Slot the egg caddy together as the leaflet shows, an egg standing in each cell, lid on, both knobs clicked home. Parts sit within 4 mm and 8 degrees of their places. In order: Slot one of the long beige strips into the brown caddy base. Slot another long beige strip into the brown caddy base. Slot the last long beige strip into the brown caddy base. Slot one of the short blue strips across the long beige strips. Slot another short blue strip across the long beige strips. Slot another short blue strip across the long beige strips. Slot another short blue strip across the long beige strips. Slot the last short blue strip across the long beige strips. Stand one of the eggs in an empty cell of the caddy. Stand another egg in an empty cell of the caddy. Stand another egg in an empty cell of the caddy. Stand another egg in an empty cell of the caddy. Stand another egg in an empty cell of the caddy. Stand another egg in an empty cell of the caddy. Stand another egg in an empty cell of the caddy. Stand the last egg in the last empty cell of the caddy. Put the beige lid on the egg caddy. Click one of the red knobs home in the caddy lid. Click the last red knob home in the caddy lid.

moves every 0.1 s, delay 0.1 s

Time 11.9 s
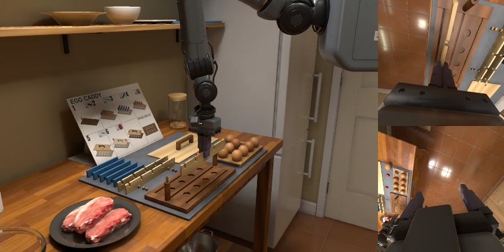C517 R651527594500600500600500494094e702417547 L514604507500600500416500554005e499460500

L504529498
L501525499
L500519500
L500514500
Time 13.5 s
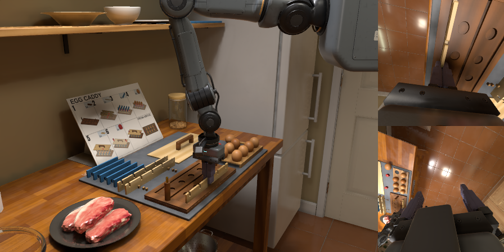C517 R651527594500600500600500494094e702417547 L516625507500600501416500554005e492483509

hold
L500501500500500500511
hold
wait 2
L500493500
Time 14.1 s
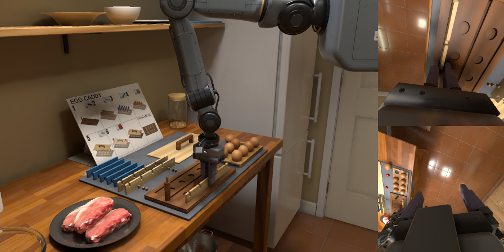C517 R651527594500600500600500494094e702417547 L516626507500600501416500554016e492483509

L500480500
L496467501500500500508e507466481
L490458504
L479465509
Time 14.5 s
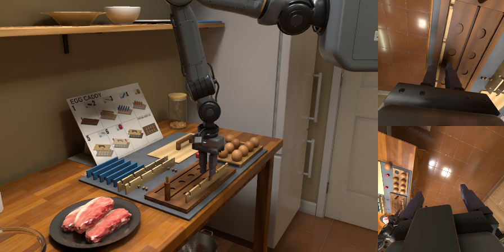C517 R651527594500600500600500494094e702417547 L515615507500600501416500554024e494474505

L464483515
L454500519
L451509520
L453513520
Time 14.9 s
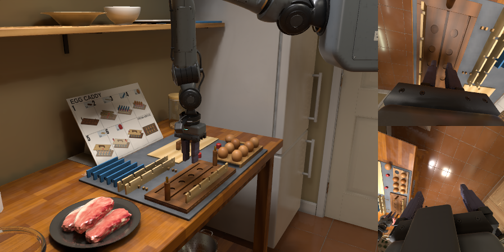C517 R651527594500600500600500494094e702418547 L499609513500600501416500554024e497464501

L454513520
L456512519
L460511516499500501500
L467510514
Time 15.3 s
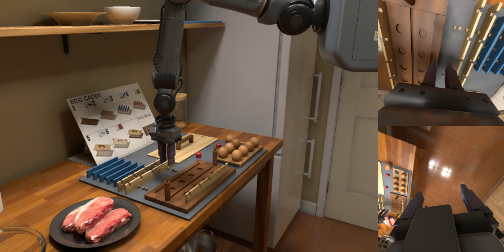C517 R651527594500600500600500494094e702417547 L479615522501600500416500554024e495471505

L473510511
L479509508
L486509506
L492507503
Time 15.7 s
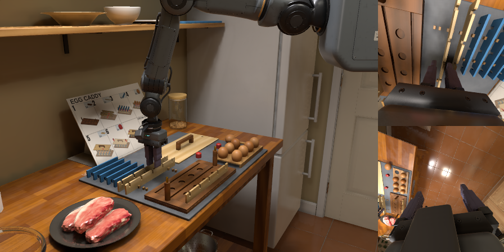C517 R651527594500600500600500494094e702417547 L467620527500600500416500554024e493480509

L497503501
hold
hold
hold
L500507500
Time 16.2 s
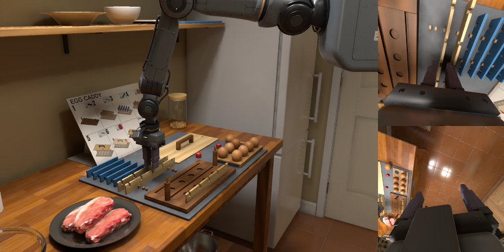C517 R651527594500600500600500494094e702417547 L467620527500600500416500554024e493481510

L500514500
L501516500
L500514500501500500476
L499510500
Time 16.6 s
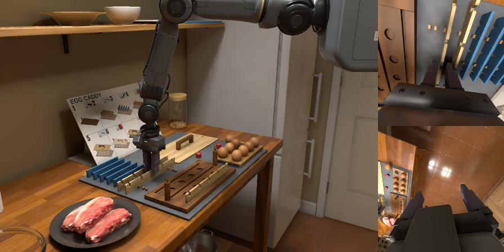C517 R651527594500600500600500494094e702417547 L467626527500600500416500555024e492486512

L500505500
hold
hold
L500500500
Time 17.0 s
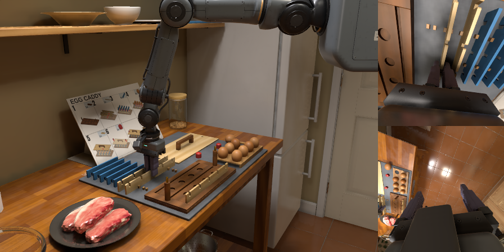C517 R651527594500600500600500494094e702417547 L467628527500600500416500554006e492487512

hold
hold
hold
L500489500
L500476500
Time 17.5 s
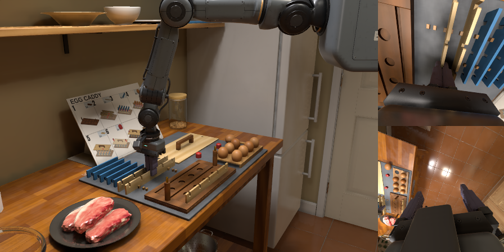C517 R651527594500600500600500494094e702418547 L467626527500600500416500554005e492486512

L502464500
L508460501e506465480
L522468501
L537481499
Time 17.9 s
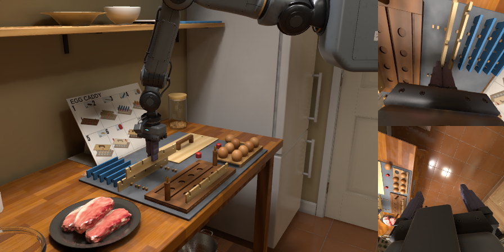C517 R651527594500600500600500494094e702418547 L471611527500600501416499554005e494472504

L545495494
L545505489
L542510484
L538510481
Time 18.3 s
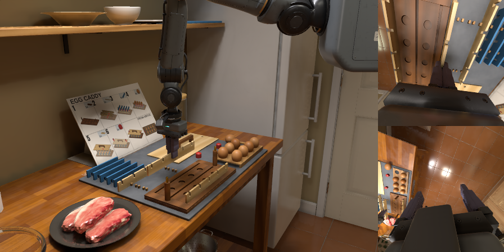C517 R651527594500600500600500494094e702418547 L490611523500600500416500554005e496468503

L533509481
L527510483
L519513487
L513516491
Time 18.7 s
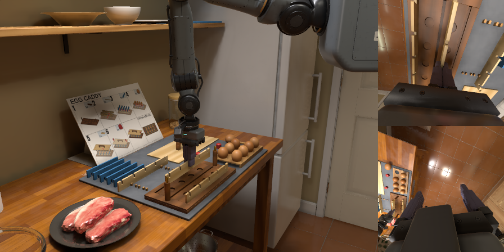C517 R651527594500600500600500494094e702418547 L502616516500600500416500554005e495471504

L506515496
L502512498
L500507500
hold
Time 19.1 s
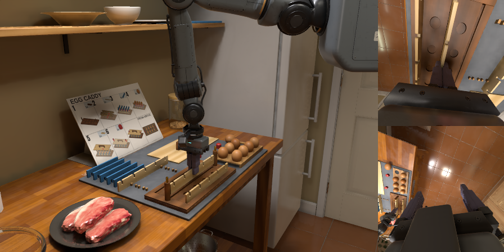C517 R651527594500600500600500494094e702418547 L504621514500600500416500554005e494476506

hold
hold
L500503500
L499506501
L500507501
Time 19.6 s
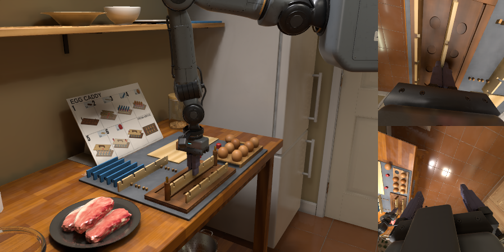C517 R651527594500600500600500494094e702418547 L504622515500600500416500554005e493477507

L500505500
L500506499
L500506500
L500504501
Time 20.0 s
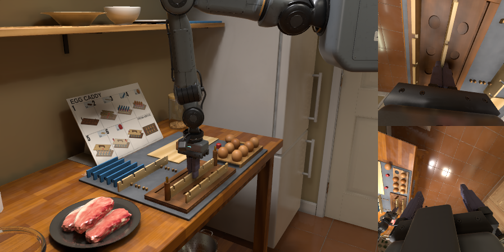C517 R651527594500600500600500494094e702418547 L504625514500600500416500554005e493480508

hold
hold
L500501500500500500511
hold
hold
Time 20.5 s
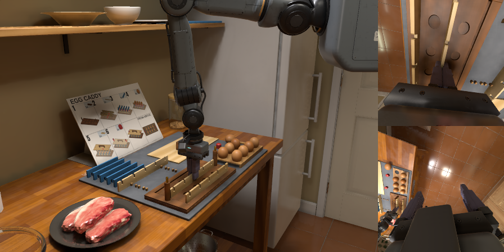C517 R651527594500600500600500494094e702418547 L504625515500600500416500554009e493481508

hold
hold
hold
L500493500
L500482501
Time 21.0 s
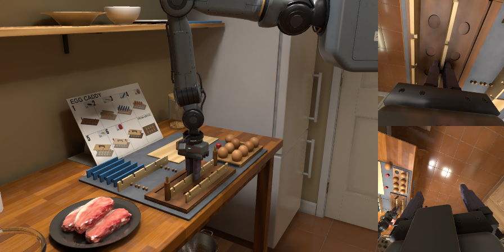C517 R651527594500600500600500494094e702418547 L504625515500600500416500554016e493481508

L497470501
L493461502e510462480
L482465507500500500508
L468481513
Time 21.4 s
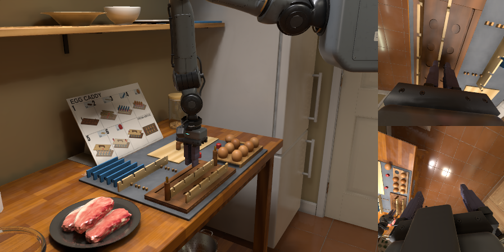C517 R651527594500600500600500494094e702418547 L500610516500600500416500554016e497466501

L459497516
L456508517
L456513517
L457513517
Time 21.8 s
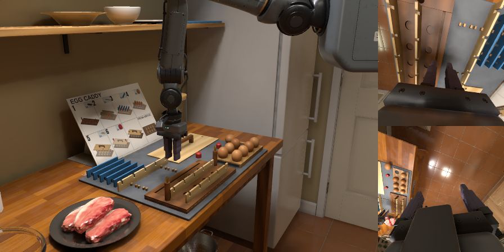C517 R651527594500600500600500494094e702418547 L481612523500600500416500554024e495470504

L460512516
L465511514
L471510511
L475510509
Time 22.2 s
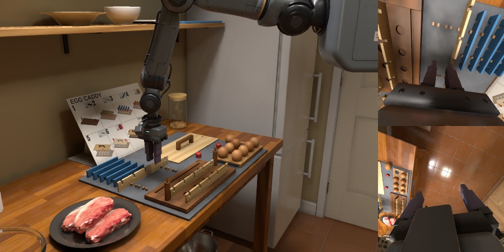C517 R651527594500600500600500494094e702418547 L467616529501600500416500554024e493477507

L481509507
L488509505
L493507503
hold
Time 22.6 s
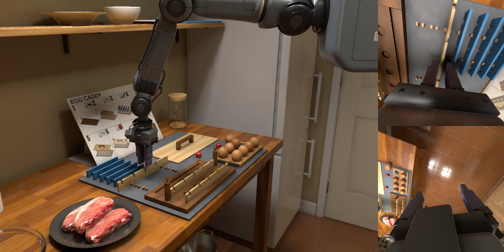C517 R651527594500600500600500494094e702418547 L460620532500600500416500554024e492484511

hold
hold
L500507499
L500513499
L501516500
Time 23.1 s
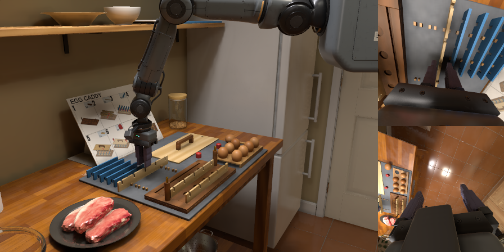C517 R651527594500600500600500494094e702418547 L459621532500600500416500554024e492485512

L500514500500500500476
L499510500
L500505500
hold
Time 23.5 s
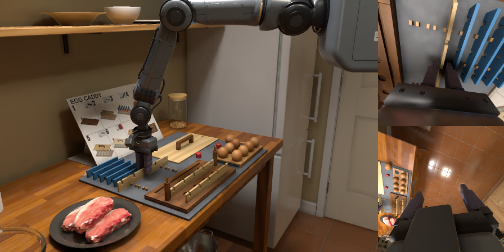C517 R651527594500600500600500494094e702418547 L459628532501600500416500554024e492491514

hold
hold
hold
hold
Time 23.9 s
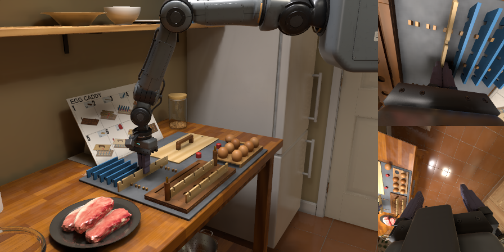C517 R651527594500600500600500494094e702418547 L460628532500600500416500554005e492491514

hold
L500488500
L500474500
L501462499
L508459498
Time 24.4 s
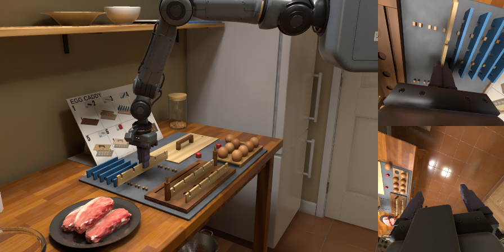C517 R651527594500600500600500494094e702418547 L460618531500600500416500554005e493482510

L523471494e505470482
L537489490e504481486
L544504488e502491493
L543510488e501497497
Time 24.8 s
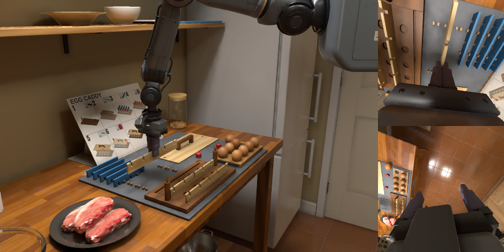C517 R651527594500600500600500494094e702417547 L474611528500600500416500554005e494472505

L539512489e500502499
L534512490
L527512492
L520513495
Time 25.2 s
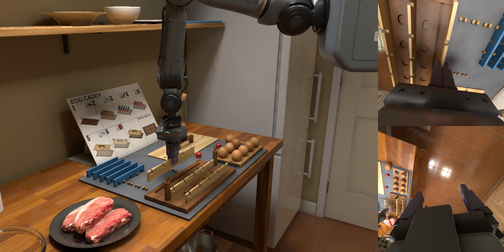C517 R651527594500600500600500494094e702418547 L489616524500600500416500554005e494473505

L511513497499500500500
L503512499
L500508500
hold
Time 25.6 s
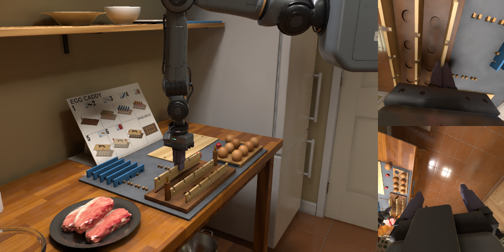C517 R651527594500600500600500494094e702418547 L491621523500600500416500554005e493477507

hold
hold
L500503500
L500506500501500500500
L500507500
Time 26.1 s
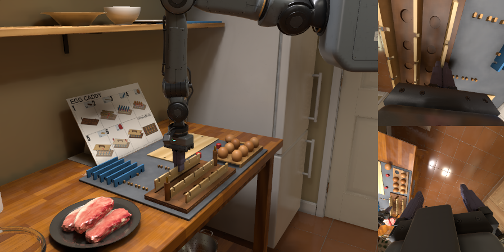C517 R651527594500600500600500494094e702418547 L492623523500600500416500554005e493479508

L499506500
L499506500
L500506500
hold
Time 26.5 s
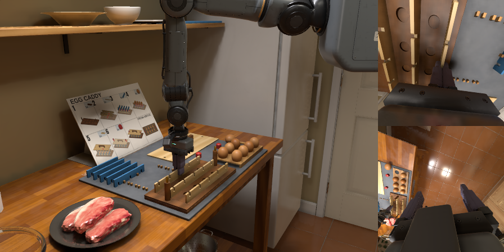C517 R651527594500600500600500494094e702418547 L491625523500600500416500554005e493481508

hold
L500501500500500500511
hold
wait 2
L500501500
